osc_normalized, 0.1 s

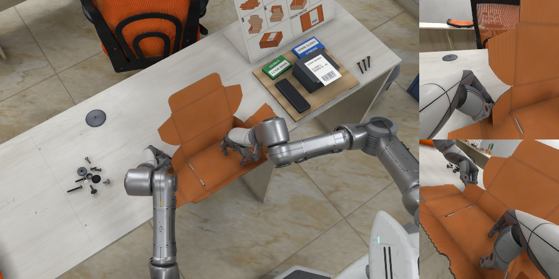R 612 -5 19, -12 14 -98, 93 37 -6, 30, tips 13 18 134, 17 81 134, 7 47 80, -11 43 71. L 711 185 22, -7 -58 -81, -99 -4 12, 0, tips 18 -44 133, 19 -54 135, 7 -47 73, -11 -45 65. Base. Camera 120 372 1302, 41 -24 -88, -52 -86 -1

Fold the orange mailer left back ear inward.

[0.000, 0.000, 0.000, 0.000, 0.000, 0.000, 0.40, 0.000, 0.000, 0.000, 0.000, 0.000, 0.000, 0.000, 0.000, 0.000, 0.000, 0.000, 0.000, -0.050, -0.024, 0.036, 0.003, -0.027, 0.002, 1.00, 0.000, 0.000, 0.000, 0.000, 0.000, 0.000, 0.000, 0.000, 0.000, 0.000, 0.000, 0.000, 0.000, 0.000, 0.000]
